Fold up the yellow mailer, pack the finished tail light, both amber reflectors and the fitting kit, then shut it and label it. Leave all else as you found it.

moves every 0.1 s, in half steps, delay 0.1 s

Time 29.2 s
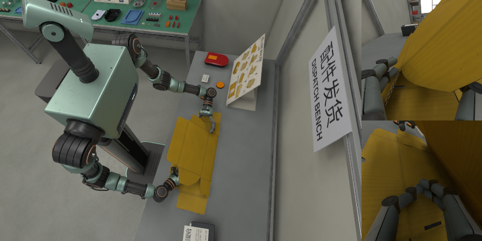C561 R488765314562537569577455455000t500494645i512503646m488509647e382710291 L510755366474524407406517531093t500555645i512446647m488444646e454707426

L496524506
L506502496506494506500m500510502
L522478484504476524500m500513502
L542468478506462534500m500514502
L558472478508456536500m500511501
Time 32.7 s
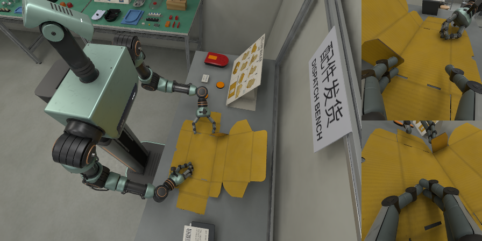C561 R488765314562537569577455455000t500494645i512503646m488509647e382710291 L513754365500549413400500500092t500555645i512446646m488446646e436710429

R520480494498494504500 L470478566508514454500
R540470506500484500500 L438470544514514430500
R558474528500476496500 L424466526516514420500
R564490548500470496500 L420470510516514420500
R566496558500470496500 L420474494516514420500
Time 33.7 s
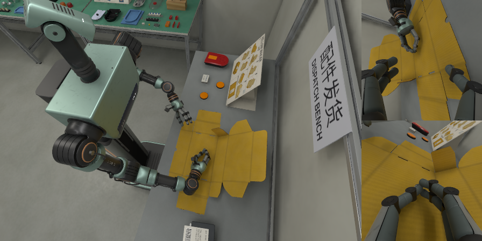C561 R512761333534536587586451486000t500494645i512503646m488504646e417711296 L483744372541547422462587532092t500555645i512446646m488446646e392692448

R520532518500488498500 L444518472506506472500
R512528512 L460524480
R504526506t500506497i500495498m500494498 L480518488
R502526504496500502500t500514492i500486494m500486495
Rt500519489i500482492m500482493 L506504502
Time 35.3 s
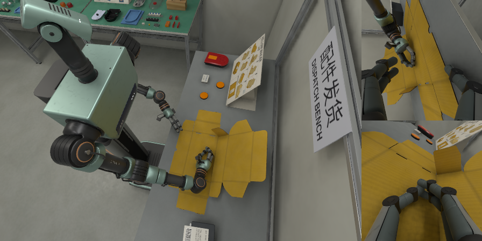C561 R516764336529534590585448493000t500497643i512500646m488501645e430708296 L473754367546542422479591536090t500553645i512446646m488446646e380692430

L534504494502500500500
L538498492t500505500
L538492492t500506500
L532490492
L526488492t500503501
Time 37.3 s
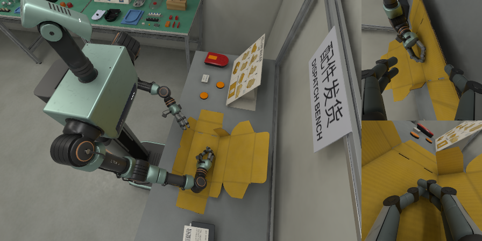C561 R517764336529535589585448493000t500499643i512500646m488504647e431707295 L484741365545545423475589538088t500551645i512446646m488446646e385695432

L550486482510504502500t500495501
L554494482516504506500t500501501
L560506480516502508500t500504501
L564516478516500508500t500507500
L564522478516500508500t500509500
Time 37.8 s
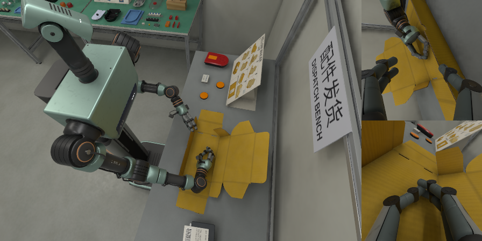C561 R517764336529535589585448492000t500499643i512500646m488504647e431708296 L495739361542554427473584547080t500543646i512446646m488446646e395703424

L560528478516500508500t500508499
L554534482514500508500t500508499
L542528488510500504500t500507499
Lt500507499
L484498508498500498500t500507500
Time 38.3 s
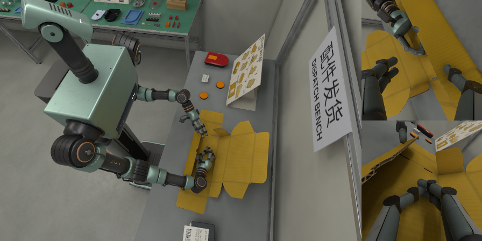C561 R517764336529534589585448492000t500499643i512500646m488504647e431708296 L508746356537565434467576557089t500552646i512446646m488446646e409710411

R490526502498500506500 L450484520492500494500t500507500
L428494528488500496500
L428516530486500500500
L456532540484502516500
L494530556482506534500t500497500
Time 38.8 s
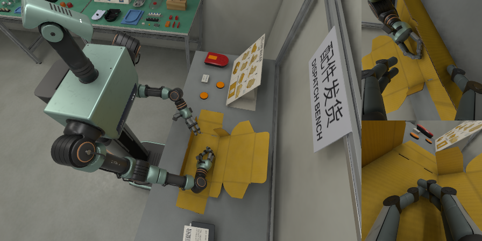C561 R517764336529534589585448492000t500499643i512500646m488504647e431708296 L496745361538561430468580552096t500559645i512446646m488446646e397705420

L522524576484506542500
L530516588486506540500t500497500
L524508572490504530500t500498500
L512502538
L504500508498500504500
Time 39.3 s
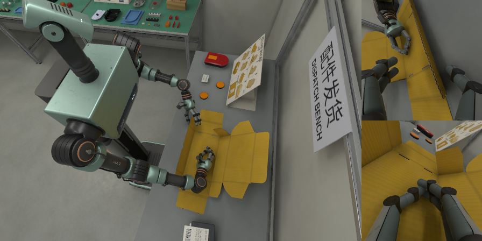C561 R517764336529534589585448492000t500499642i512500646m488504647e431708295 L497751378517559421448573544093t500556645i512446646m488446646e414700450

hold
hold
L532498498498508504500
L562494492496516506500
L580486480496522510500
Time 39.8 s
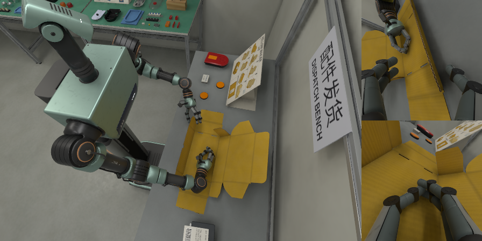C561 R517764336529534589585448492000t500499642i512500646m488504647e431708296 L499750379515559420446572544093t500556645i512446646m488446646e417701451

L572482464498524510500
L556484444500528510500
L534492426500532508500
L512496418502536506500t500498500
L492500416504536504500t500497500
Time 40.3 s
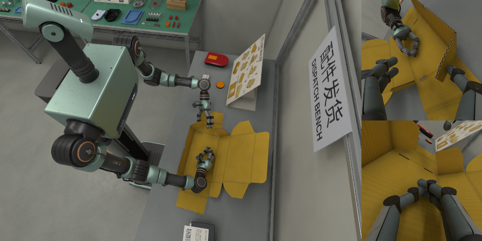C561 R517764336529534589585448492000t500499642i512500646m488504647e431708296 L514747368491557418452569554094t500557645i512446646m488446646e442709433

L472506422504534500500
L458510430504532500500
L444518446502532502500t500498501
L440524462500530504500
L458520482500518502500
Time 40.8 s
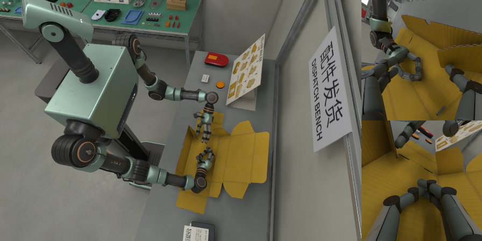C561 R517764336529534589585448492000t500499642i512500646m488504647e431708296 L506749350467559427470567568092t500555645i512446646m488446646e448710410

L490506496
L530490516500488498500
L560478532500474498500t500501500
L566476556498468500500
L552480572496470500500t500502499
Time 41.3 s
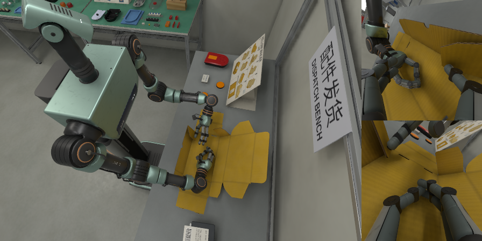C561 R517764336529534589585449492000t500499642i512500646m488504647e431708296 L506749350467559427470567568090t500553646i512446646m488446646e448710410

L540488584496472500500
L532490580496476500500
L518494552498486502500
L508498520
hold
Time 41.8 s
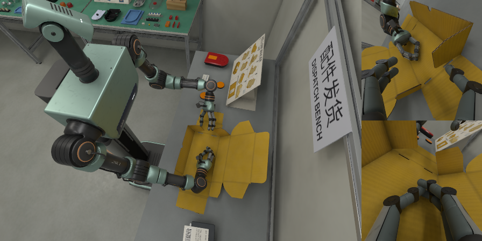C561 R517764336529534589585448492000t500499642i512500646m488504647e431708295 L516745368483557420456568558092t500555645i512446646m488446646e448708430

hold
hold
hold
L500502502
hold
hold
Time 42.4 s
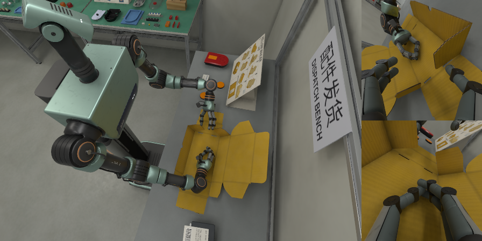C561 R517764336529534589585448492000t500499642i512500646m488504647e431708296 L516745368483557420455568558092t500555645i512446646m488446646e448708430

L502500502
hold
hold
L504466512496494512500t500507500i500492500m500492500
L510438522492486528500t500516500i500485500m500488500
L520446516488478542500t500518501i500485501m500482500
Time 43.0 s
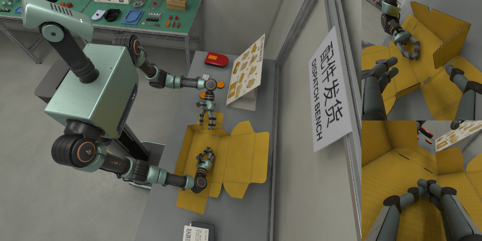C561 R517764336529534589585448492000t500499642i512500646m488504647e431708296 L516743369483556419452567557095t500556645i512445646m488445647e448708432

L530476498484474554500i500490501m500487500
L550496476480470560500t500506500i500493500m500492500
L564502462480470560500t500503499
L562504456482470560500t500501499
L550506456482470560500
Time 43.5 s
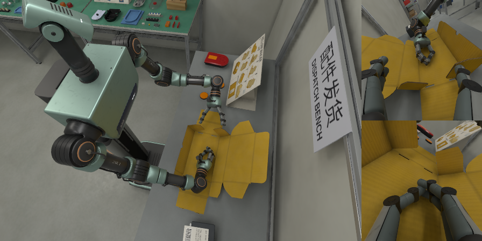C561 R517764336529534589585448492000t500499642i512500646m488504647e431708296 L525736367481535408416543533126t500575646i512427647m488426646e458705430

L530514462484470558500
L512524466484472556500
L498538474488478544500
L490546484492486528500
L482532502496500512500
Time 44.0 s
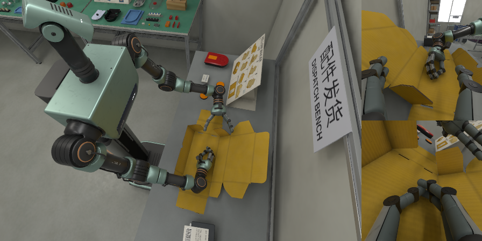C561 R517764336529534589585448492000t500499642i512500646m488504647e431708296 L532740357492514401400499508126t500575645i512426647m488426647e462705421

L474512520498510502500
L472500528500516498500
L470498528500518498500
L466500524500518498500
L464502522500518500500
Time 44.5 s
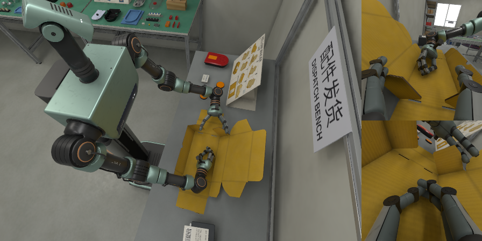C561 R517764336529534589585448492000t500499642i512500646m488504647e431708296 L525743361485512402401495515126t500575645i512426647m488425646e462705423

L462502518500516500500
L462504516500514500500m500502501
L466510512500510496500m500503501
L474514510498506492500
L484512506m500503501
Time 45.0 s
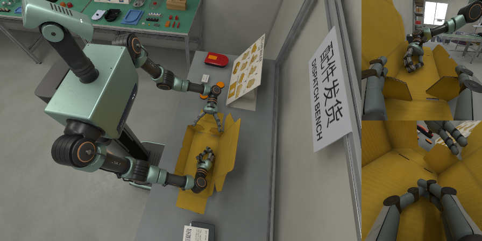C561 R517764336529534589585448492000t500499642i512500646m488504647e431708296 L516744365473512404404498527126t500575645i512426647m488424646e459706425

Lm500503501
hold
hold
L504502496500500500500t500490500i500509500m500509500
L508504492500500498500t500487501i500512500m500512500
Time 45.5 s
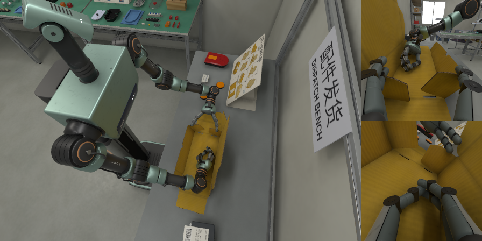C561 R517764336529534589585448492000t500499642i512500646m488504647e431708296 L514745366472512405404501528126t500575645i512426647m488427647e458706426

L510504490500500498500t500488500i500511500m500511500
L510504490498500498500t500491500i500511500m500511500
L508504490498500498500t500493500i500511500m500512500
L508504488500500496500t500494500i500511500m500512500
L508506490500500496500t500494500i500511500m500512500
